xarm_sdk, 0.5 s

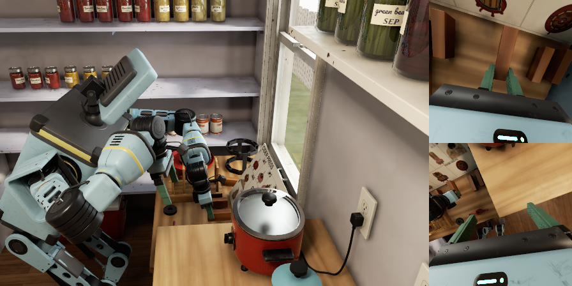R 442 -234 370, 26 0 -97, 0 -100 0, 110. L 542 34 75, 25 4 -97, 19 -98 1, 25. Base. Camera 638 -1146 1004, -6 89 -46, 100 8 1
right.set_servo_cartesian([442.5, -234.2, 369.5, 179.9, -14.9, 0.1])
right.set_gripper_position(850)
left.set_servo_cartesian([542.4, 33.8, 75.3, 179.6, -14.6, 11.0])
left.set_gripper_position(194)
base.move(0.0, 0.0, 0.0)

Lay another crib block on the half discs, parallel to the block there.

right.set_servo_cartesian([442.3, -233.9, 369.7, 179.8, -14.9, 0.1])
left.set_servo_cartesian([508.0, 103.0, 166.6, 180.0, -14.3, 29.7])
left.set_gripper_position(126)
base.move(0.0, 0.1, 0.0)
